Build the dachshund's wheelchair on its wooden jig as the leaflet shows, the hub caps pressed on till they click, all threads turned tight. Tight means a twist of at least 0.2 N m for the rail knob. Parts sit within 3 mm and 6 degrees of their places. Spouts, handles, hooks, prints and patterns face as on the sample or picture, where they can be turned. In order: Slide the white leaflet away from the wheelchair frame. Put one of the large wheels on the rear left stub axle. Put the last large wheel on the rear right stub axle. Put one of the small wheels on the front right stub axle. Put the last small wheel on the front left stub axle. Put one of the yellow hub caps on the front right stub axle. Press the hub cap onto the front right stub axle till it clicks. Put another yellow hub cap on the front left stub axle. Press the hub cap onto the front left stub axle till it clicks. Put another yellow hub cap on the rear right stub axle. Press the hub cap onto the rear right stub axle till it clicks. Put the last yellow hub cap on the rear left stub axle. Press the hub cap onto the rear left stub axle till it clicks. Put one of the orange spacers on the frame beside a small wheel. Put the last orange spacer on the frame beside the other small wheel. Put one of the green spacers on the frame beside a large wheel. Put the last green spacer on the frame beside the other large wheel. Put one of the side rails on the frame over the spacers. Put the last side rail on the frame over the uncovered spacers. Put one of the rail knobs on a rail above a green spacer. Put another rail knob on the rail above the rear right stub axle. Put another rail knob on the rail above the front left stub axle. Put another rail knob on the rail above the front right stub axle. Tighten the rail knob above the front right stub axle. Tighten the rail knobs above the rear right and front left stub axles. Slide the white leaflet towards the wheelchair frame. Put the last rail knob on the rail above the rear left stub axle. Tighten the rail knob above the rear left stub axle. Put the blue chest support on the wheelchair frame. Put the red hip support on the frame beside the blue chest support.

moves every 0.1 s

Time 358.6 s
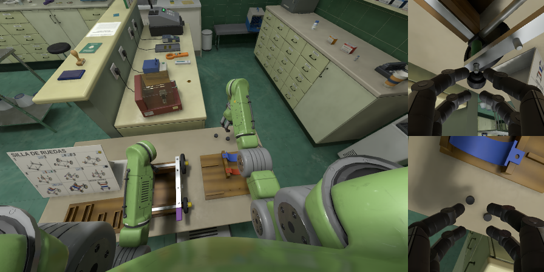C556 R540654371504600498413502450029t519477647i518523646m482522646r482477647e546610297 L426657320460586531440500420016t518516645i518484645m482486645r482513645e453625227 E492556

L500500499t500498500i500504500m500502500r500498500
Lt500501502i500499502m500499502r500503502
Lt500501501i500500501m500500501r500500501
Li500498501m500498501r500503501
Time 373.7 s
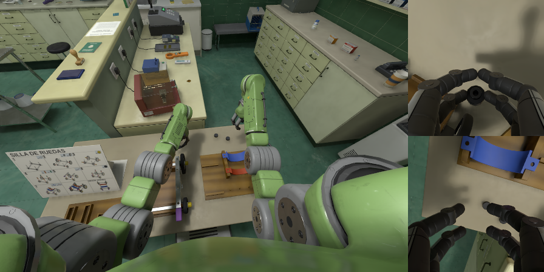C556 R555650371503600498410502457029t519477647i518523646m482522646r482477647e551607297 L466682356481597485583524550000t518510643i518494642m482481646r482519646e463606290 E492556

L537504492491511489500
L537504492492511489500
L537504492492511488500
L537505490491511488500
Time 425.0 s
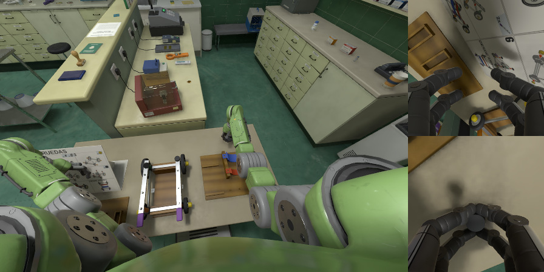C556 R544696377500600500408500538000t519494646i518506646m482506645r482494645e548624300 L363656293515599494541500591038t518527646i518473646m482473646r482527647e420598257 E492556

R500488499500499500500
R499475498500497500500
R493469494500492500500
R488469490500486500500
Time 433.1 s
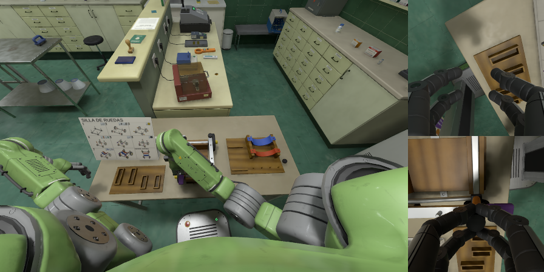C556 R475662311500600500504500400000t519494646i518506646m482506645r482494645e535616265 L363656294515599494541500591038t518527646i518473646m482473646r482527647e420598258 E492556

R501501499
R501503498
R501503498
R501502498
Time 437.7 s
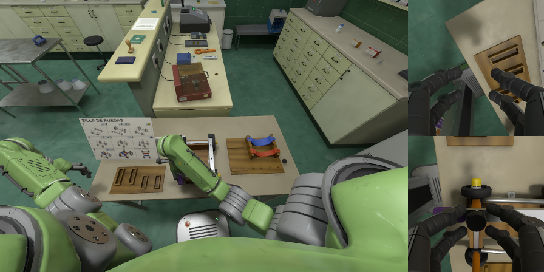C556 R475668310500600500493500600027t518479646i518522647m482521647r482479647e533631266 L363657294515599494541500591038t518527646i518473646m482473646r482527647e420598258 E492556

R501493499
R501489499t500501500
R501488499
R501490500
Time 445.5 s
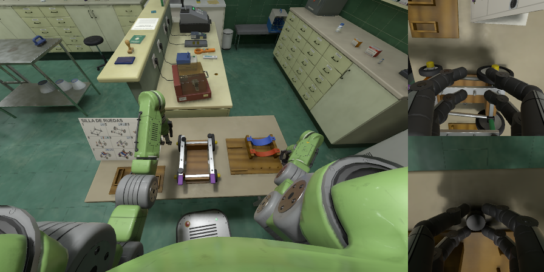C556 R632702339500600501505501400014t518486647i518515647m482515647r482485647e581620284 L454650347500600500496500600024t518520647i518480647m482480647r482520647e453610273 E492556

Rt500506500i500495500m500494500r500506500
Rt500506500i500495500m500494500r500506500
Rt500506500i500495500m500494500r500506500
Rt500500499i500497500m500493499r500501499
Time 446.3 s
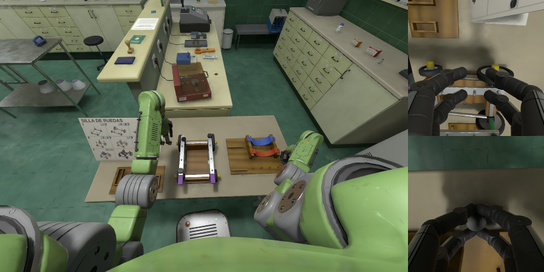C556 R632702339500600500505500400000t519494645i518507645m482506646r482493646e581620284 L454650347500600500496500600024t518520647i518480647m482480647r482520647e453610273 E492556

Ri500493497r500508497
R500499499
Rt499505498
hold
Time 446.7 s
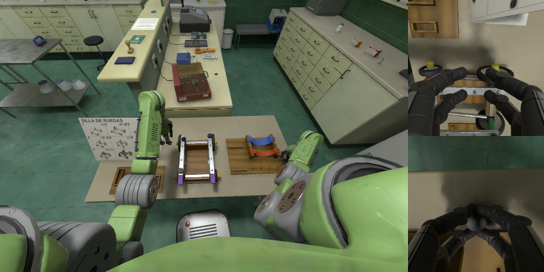C556 R632702339500600501505501400000t519494645i518507645m482506646r482493646e581620284 L454650347500600500496500600024t518520647i518480647m482480647r482520647e453610273 E492556

hold
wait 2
R497498499
hold
hold
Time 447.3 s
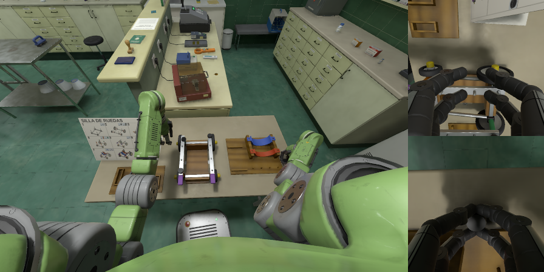C556 R632702339500600501505501400000t519494646i518507645m482506646r482493646e581620284 L454650347500600500496500600024t518520647i518480647m482480647r482520647e453610273 E492556

R498489499
R498478499
R499465501499500499500
R499455505t500506498i500492497m500491496r500509496
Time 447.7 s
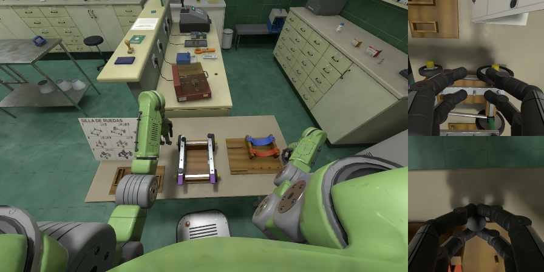C556 R632693340501600500505500400000t519494646i518507645m482506646r482494646e579618283 L454650347500600500496500600024t518520647i518480647m482480647r482520647e453610273 E492556

R497452511498500499500t500507497i500491496m500490495r500511495
R494455517498500498500t500508497i500489496m500489495r500512495
R487463522498500498500i500489495
R479472525498500498500m500488495
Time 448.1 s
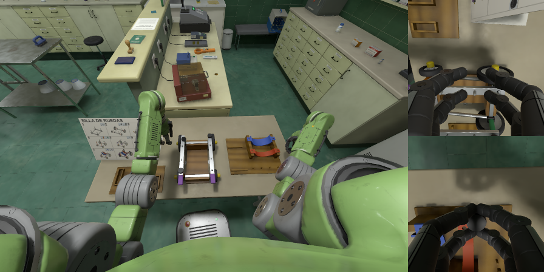C556 R629675347504600498504498400000t519495646i518507646m482506646r482494646e579610287 L454650347500600500496500600024t518520647i518480647m482480647r482520647e453610273 E492556

R468481524t499505498i500493497m500492497r500508497
R458487522499500499500i500492497
R451491516499500499500 L498499498
R448493510499500499500
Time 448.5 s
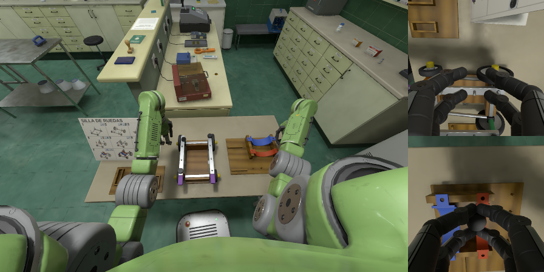C556 R612669356506600496504496400000t519495646i518508646m482507646r482494646e571609290 L454650347500600500496500600024t518520647i518480647m482480647r482520647e453610272 E492556

R447495504499500499500m500490496r500509496
R447495499t500507497i500490496m500489495r500511495
R447495495t500508496i500489495m500488494r500512494
R447495492499500500500i500488495m500487494r500513494
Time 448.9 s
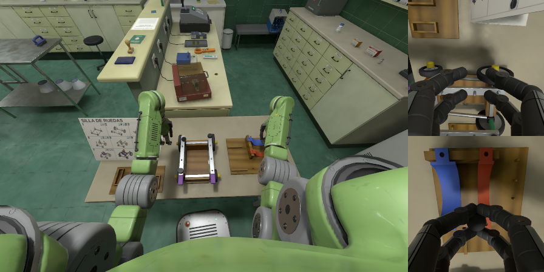C556 R589667357508600495504495400000t519495646i518508646m482506646r482494646e561611286 L454650347500600500496500600024t518520647i518480647m482480647r482520647e453610272 E492556

R448495488
R448494485500500501500
R449494482
R451495480
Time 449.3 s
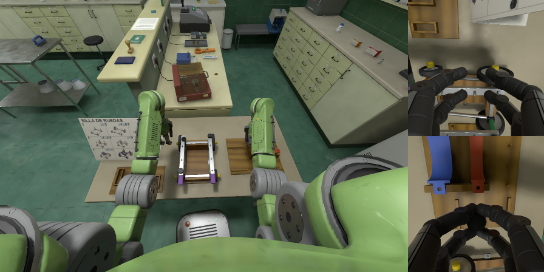C556 R566664351508600495504495400000t519495646i518507646m482506646r482494646e553612277 L455650347500600500496500600024t518520647i518480647m482480647r482520647e454610272 E492556

R452495478500500502500e489509481
R452495476
R454495474501501503500
R455495472
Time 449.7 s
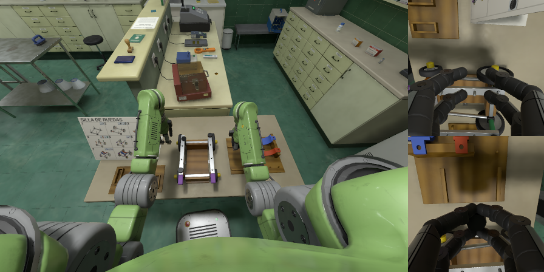C556 R545661341506600497504496400000t519495646i518507646m482506646r482494646e549614268 L454649347500600500496500600024t518520647i518480647m482480647r482520647e454609273 E492556

R456496469501500503500
R458496467501500503500
R459496464501500504500
R462497463
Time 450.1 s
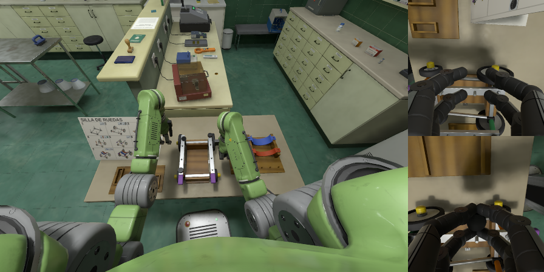C556 R527659327503600499504499400000t519495646i518507646m482506646r482494646e549615257 L455649347500600500496500600024t518520647i518480647m482480647r482520647e454609273 E492556

R467500464500500503500
R472502466
R482504475500500502500
R491506486
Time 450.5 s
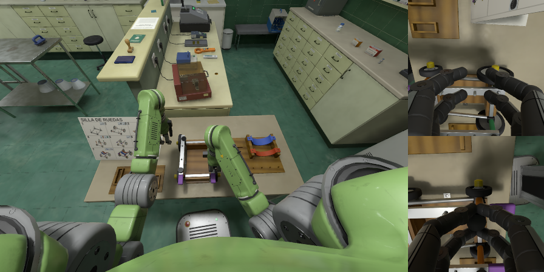C556 R515659313500600500504500400000t519495646i518507646m482506646r482494646e552618250 L455649347500600500496500600024t518520647i518480647m482480647r482520647e454609273 E492556

R496504494t499506497i500490495m500490495r500510495
R499501498t499505498i500492497m500492497r500508497
hold
hold
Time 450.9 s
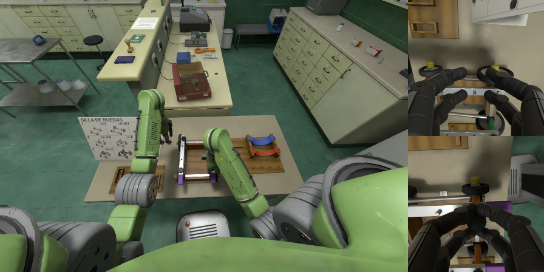C556 R514661312499600500504500400000t519495646i518508646m482507646r482494646e553619249 L455649347500600500496500600024t518520647i518480647m482480647r482520647e454609273 E492556

Rm500491496r500509496
hold
R500500499
R500501499
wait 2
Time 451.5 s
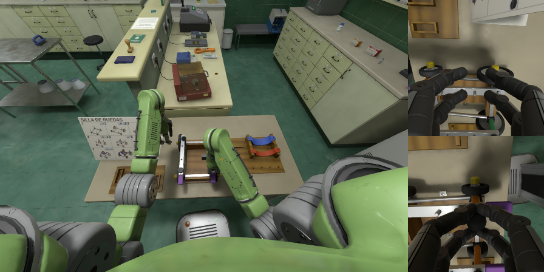C556 R514661312499600500504500400000t519495646i518508646m482507646r482494646e553619249 L455649347500600500496500600024t518520647i518480647m482480647r482520647e454609273 E492556

hold
R501500499
R502502499
R502503499501500499500
R501503499
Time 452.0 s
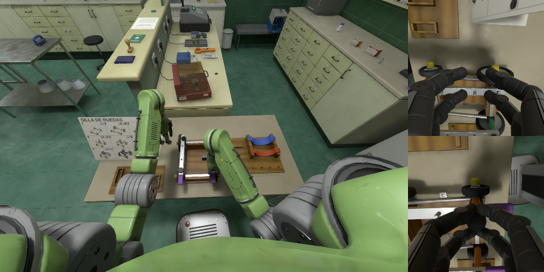C556 R514662312500600500504500400000t519495646i518508646m482507646r482494646e553619248 L455649347500600500496500600024t518520647i518480647m482480647r482520647e454609273 E492556

R501503499
R501504499500499500500
R501504499
R500504499
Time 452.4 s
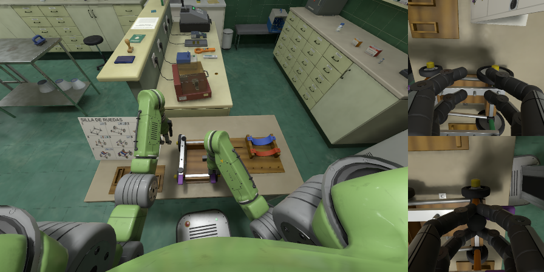C556 R515664312500600500505500400000t519495646i518508646m482506646r482494646e553620248 L455649347500600500496500600024t518520647i518480647m482480647r482520647e454609273 E492556

R500505499
R500506499t500507497i500490496m500490496r500510496
R500499499t500508496i500488494m500490495r500510495
Rm500490495r500510495
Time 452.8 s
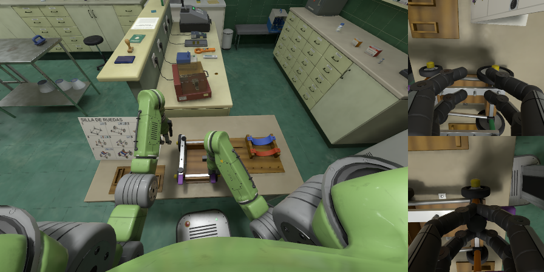C556 R515664312500600500505500400000t519497645i518506645m482503645r482497645e553621248 L454649347500600500496500600024t518520647i518480647m482480647r482520647e454609273 E492556

Rt499507497i500489495
R500500499
hold
hold
Rt499504498i500492497m500493497r500507497
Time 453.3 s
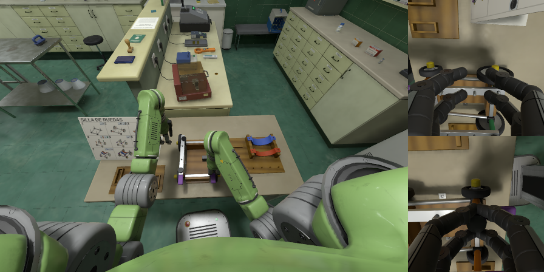C556 R515664312500600500505500400000t519497645i518506645m482503645r482497645e553621248 L455649347500600500496500600024t518520647i518480647m482480647r482520647e454609273 E492556

R501500499i500493497m500494497r500506497
R502500499m500494498
R501500498
hold
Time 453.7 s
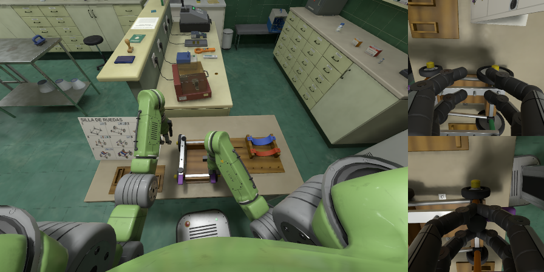C556 R515664312500600500505500400000t519497645i518506645m482503645r482497645e553621248 L455649347500600500496500600024t518520647i518480647m482480647r482520647e454609273 E492556

R498500498
hold
R498499500
R499499501
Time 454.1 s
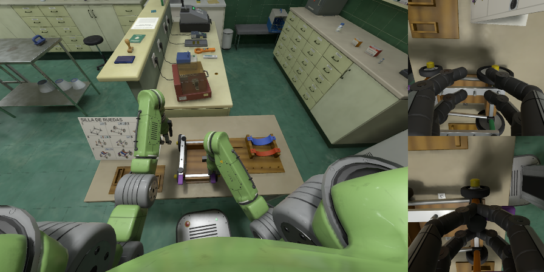C556 R514664312500600500505500400000t519497645i518506645m482503645r482497645e553621248 L455649347500600500496500600024t518520647i518480647m482480647r482520647e454609273 E492556

R500500501
R502500501
R502500500
R502500498
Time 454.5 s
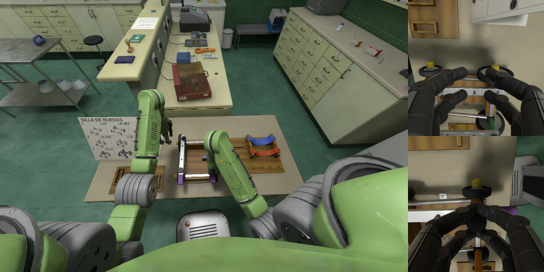C556 R515665313500600500505500400000t519497645i518506645m482503645r482497645e553621248 L455649347500600500496500600024t518520647i518480647m482480647r482520647e454609273 E492556

R501501497
hold
R499502498
R499504498t499506497i500491496m500492496r500509496
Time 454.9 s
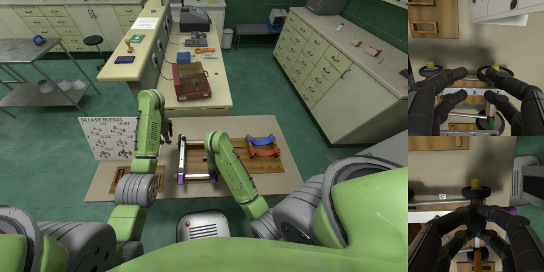C556 R515665312500600500504500400000t519497645i518506645m482503645r482496645e553621248 L455649347500600500496500600024t518520647i518480647m482480647r482520647e454609273 E492556

R500506499i500490496m500491496r500510496
R500507499t499507496i500489495m500490495r500511495
Rt499506497
R500499499
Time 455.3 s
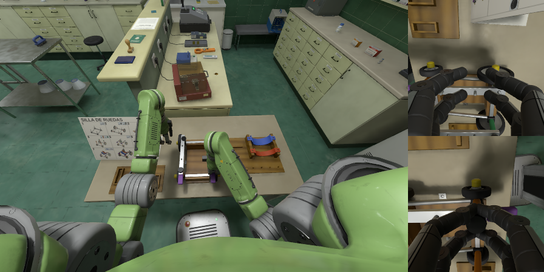C556 R514665313500600501505501400000t520498645i518505645m482502645r482497645e553622249 L454649347500600500496500600024t518520647i518480647m482480647r482520647e453609274 E492556

hold
hold
hold
hold
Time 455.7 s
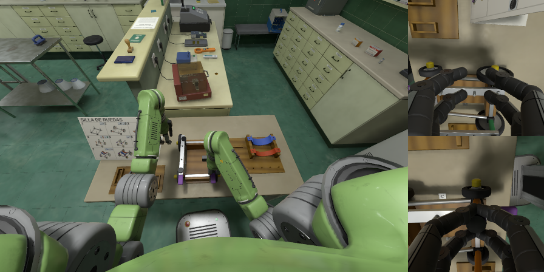C556 R515665312500600500505500400000t520498645i518505645m482502645r482497645e553621248 L455649347500600500496500600024t518520647i518480647m482480647r482520647e454609273 E492556

hold
R500501498500512500500t499504498i500493497m500494497r500507497
R500501499500532500500t499503499i500494498
R500500499500546500500t499504498i500492497m500493497r500508497
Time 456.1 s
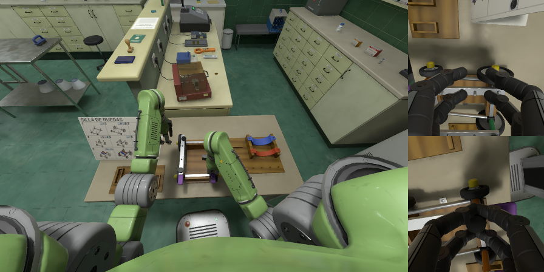C556 R514665312500600500482500402000t520497645i518505645m482502645r482497645e553623249 L454649347500600500496500600024t518520647i518480647m482480647r482520647e454609273 E492556

R500500499500551500500t499506497i500491496m500492496r500509496
R500501499500551500500t499507497i500489495m500491495r500511495e499505502
R500501499500551500500e499500501
R501501499500551500500e500499501
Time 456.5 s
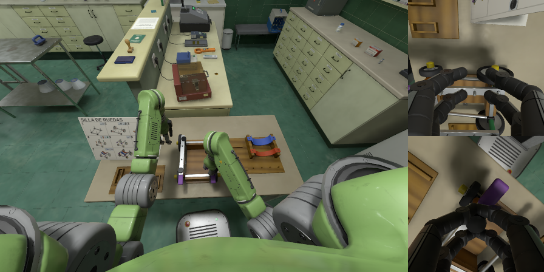C556 R514665312500600500419500442000t520498645i518505645m482503645r482497645e553625249 L455649347500600500496500600024t518520647i518480647m482480647r482520647e454609273 E492556

R501501499500551500500e500500501
R500501499500551500500e499501501
R500501499500551500500e499500501
R500501499500551500500e500500500
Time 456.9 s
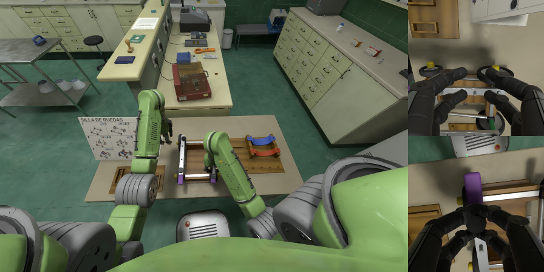C556 R515665312500600500401500514000t520498645i518505645m482503645r482497645e552625249 L455649347500600500496500600024t518520647i518480647m482480647r482520647e454609273 E492556

R500501499500551500500e500500500
R500501499500551500500e500501501
R500501499500551500500e500501500
R500501499500551501500e500501500
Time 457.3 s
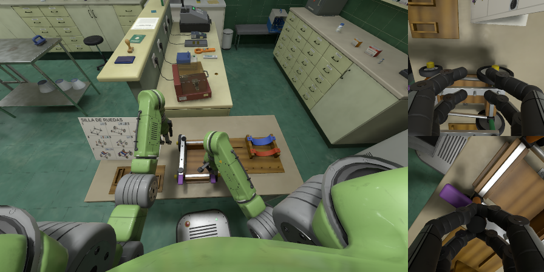C556 R514665312500600500439501579000t520498645i518505645m482503645r482497645e552625249 L455649347500600500496500600024t518520647i518480647m482480647r482520647e454609273 E492556

R501501500500551500500
R501500500500551500500
R501499499500550500500e499507501
R501499499500539500500
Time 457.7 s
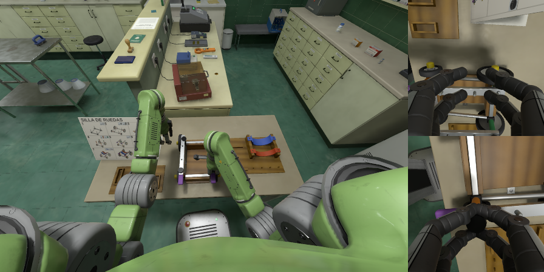C556 R515666312500600499511501599000t520498645i518505645m482503645r482497645e552628250 L455649347500600500496500600024t518520647i518480647m482480647r482520647e454609273 E492556

R501499499500519500500
hold
R501500499t499506497i500491496m500491496r500509495
Ri500490496m500490496r500511495
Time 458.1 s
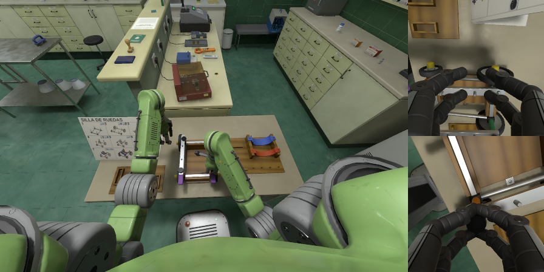C556 R515665312500600499528501596000t520498645i518505645m482503645r482497645e552628250 L455649347500600500496500600024t518520647i518480647m482480647r482520647e454609273 E492556

Rt499504497i500492496m500492496r500508495
Rt499495500i500501499m500502499r500498499
Rt499486501i500512501m500514501r500487501
Rt499483502i500516502m500518502r500483502
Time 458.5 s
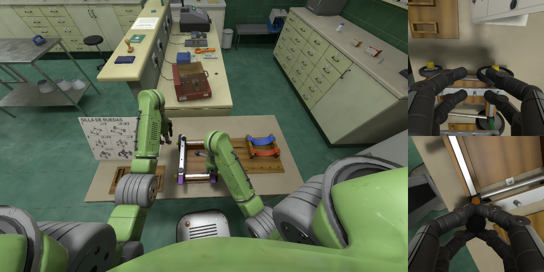C556 R515666312500600499528501596000t519492645i518507645m482505644r482493645e552628250 L455649347500600500496500600024t518520647i518480647m482480647r482520647e454609273 E492556

Rt499484501i500516502m500518502r500483501
Rt499492501i500509501m500509501r500491501
Rt500499500i500503500m500503500r500497500
Ri500499500r500501500
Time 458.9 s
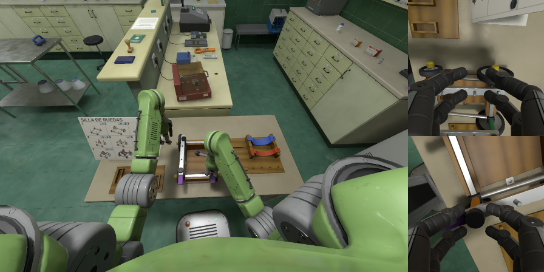C556 R515665312500600499527501596027t518478647i518522647m482521646r482478647e552628250 L455649347500600500496500600024t518520647i518480647m482480647r482520647e454609273 E492556

R500497499i500499500m500499500r500501500
R500492499
R500489499
R500488499
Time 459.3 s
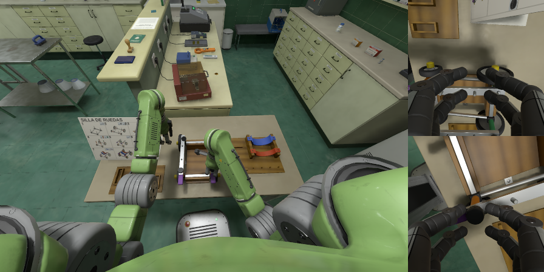C556 R515662312500600499527501596026t519479647i518521647m482521646r482479647e552626250 L455649347500600500496500600024t518520647i518480647m482480647r482520647e454609273 E492556

R500491499
hold
R500499499
hold
hold
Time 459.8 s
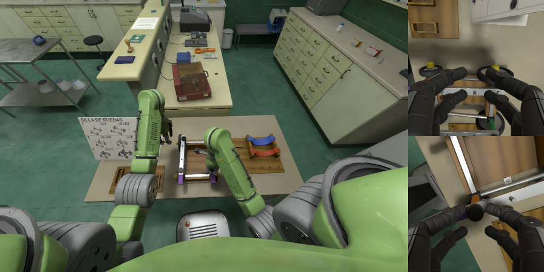C556 R515660312500600499527501596026t519479647i518521647m482520646r482479647e552625250 L455649347500600500496500600024t518520647i518480647m482480647r482520647e454609273 E492556

R500499499501498500500 L508504506
R500499499501495500500 L517508514
R501499499500494500500 L526511522
R501499499500494500500 L532513528
